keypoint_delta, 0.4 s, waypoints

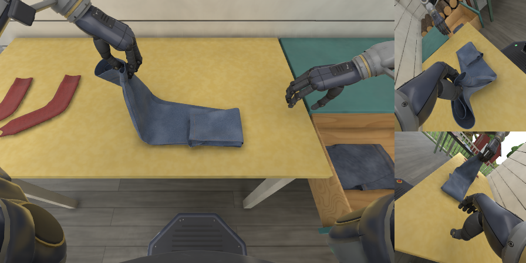R 309 405 344, -18 98 1, -98 -18 4, 60, tips 15 9 124, 21 84 125, 4 84 125, -13 84 122, -28 87 109. L -184 306 368, -9 100 0, -100 -9 -1, 0, tips 14 -46 121, 21 -59 126, 3 -58 125, -12 -52 122, -27 -52 109. Base. Head 0 58. Camera 1313, 0 85 53, 100 0 0

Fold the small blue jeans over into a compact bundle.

R500500500505501500496499500t500500500i500499500m500500500r500500500l500500500 L564482499483497501483500501t507468480i498526488m501513493r500500500l500500500 B500500500 E499500
